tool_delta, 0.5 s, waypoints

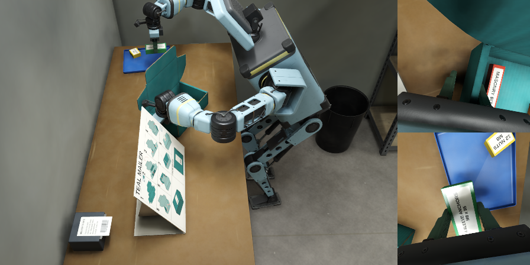R -270 1196 1716, -4 100 -1, -11 1 99, 54. L -231 1302 1240, -25 95 17, 52 -1 85, 31. Base. Camera 1323, -3 74 68, 100 4 0

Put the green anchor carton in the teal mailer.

R489525494500500500497 L500500499500500500493 B500500500
